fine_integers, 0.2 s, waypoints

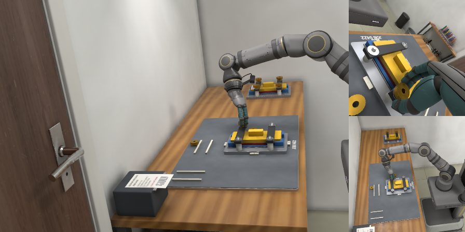R 497 -74 834, 1 0 -100, -28 96 0, 35, tips 13 15 105, 20 63 106, 5 63 105. Base. Camera 285 1287 1338, 30 -90 -31, -95 -27 -14
49747,-7366,83368,-4510,31023,5,3515,1281,1534,10456,2023,6323,10575,513,6295,10510,0,0,0

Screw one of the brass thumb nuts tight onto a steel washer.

49647,-7335,83426,-7617,30499,50,3548,1209,1460,10458,2020,6329,10572,515,6363,10506,-9,-8,-1
